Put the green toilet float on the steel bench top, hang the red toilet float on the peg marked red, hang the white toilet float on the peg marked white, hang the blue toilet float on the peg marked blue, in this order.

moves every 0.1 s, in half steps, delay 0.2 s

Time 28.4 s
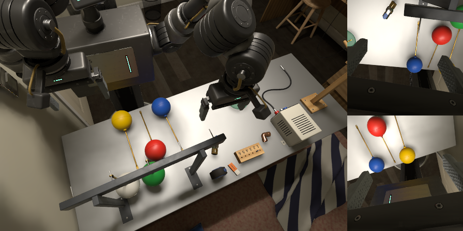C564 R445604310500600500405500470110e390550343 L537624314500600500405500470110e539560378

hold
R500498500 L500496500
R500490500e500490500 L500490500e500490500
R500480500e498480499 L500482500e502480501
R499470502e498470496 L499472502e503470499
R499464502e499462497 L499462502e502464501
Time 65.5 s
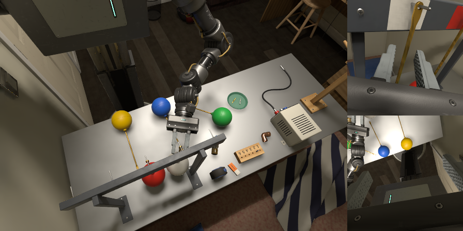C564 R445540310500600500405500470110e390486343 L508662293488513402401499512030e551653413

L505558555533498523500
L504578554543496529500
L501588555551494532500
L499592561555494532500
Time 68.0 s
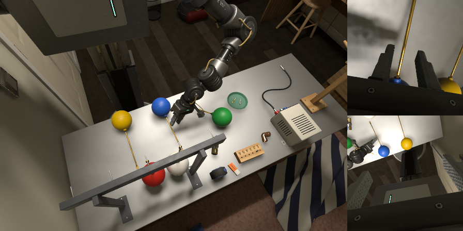C564 R445540310500600500405500470110e390486343 L504717344464587465428451452028e568637415

L490528489
L493514493
L497506498
hold
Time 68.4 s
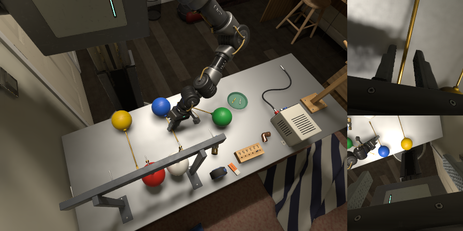C564 R445540310500600500405500470110e390486343 L501725341464587465428451452028e564642411

hold
L500500500500500500472
hold
hold
hold
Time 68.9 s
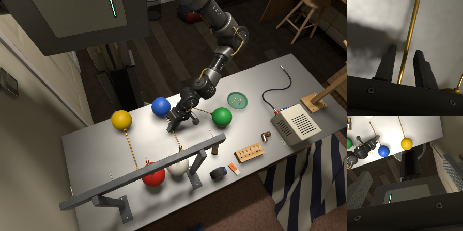C564 R445540310500600500405500470110e390486343 L500726341464587465428451452028e563643411

hold
hold
L498498499
L500494500
L500486500
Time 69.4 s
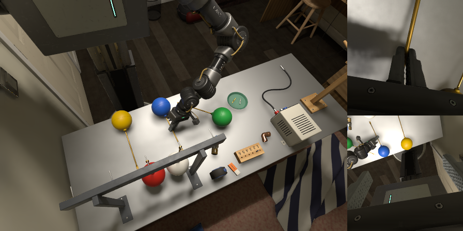C564 R445540310500600500405500470110e390486343 L500726341464587465428451452005e563643411

L500474500
L497464501
L500452500
L500444500
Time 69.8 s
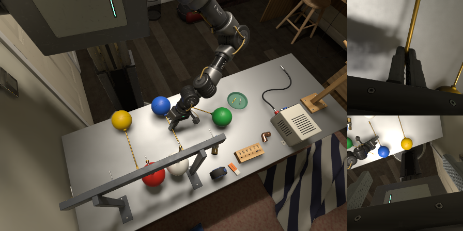C564 R445540310500600500405500470110e390486343 L500722340464587465428451452005e564642411

L500446500
L500456500
L498470499
L500482500
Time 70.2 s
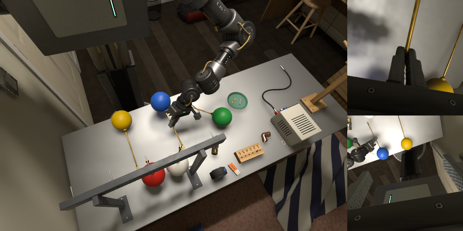C564 R445540310500600500405500470110e390486343 L500712341464587465427451452005e568638411

L500492500
hold
hold
hold
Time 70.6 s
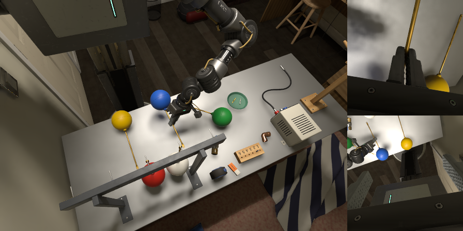C564 R445540310500600500405500470110e390486343 L500708340464587465427451452005e569636410

L491496504497502498500
L481490504494504499500
L461482502485508498500
L446474497476514497500
L428462476465518495500
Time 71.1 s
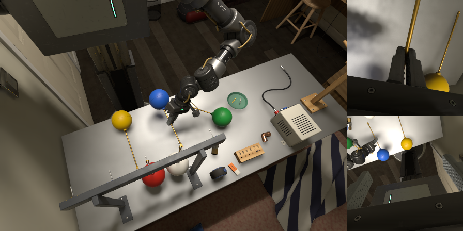C564 R446540310500600500405500470110e390486343 L498707341464586463426450455005e569637410

L420454450457520494500e452546517
L424452426450518493500e437556510
L431450410447516490500
L438448400442512487500
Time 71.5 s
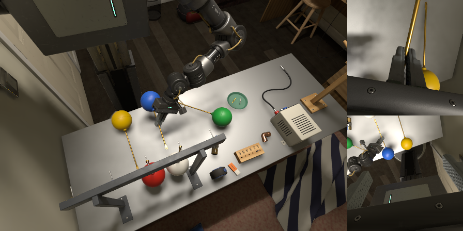C564 R445540310500600500405500470110e390486343 L483699334462575447419444480005e562644414

L445448399441508484500
L448450402438502482500
L450448403435496480500
L455452413436490479500
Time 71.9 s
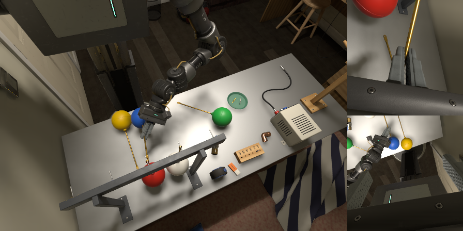C564 R445540310500600500405500470110e390486343 L470689314462553424414450508005e545657414

L457454421437484477500e391538479
L457458428437480477500
L459460434438478478500
L464468440446480480500
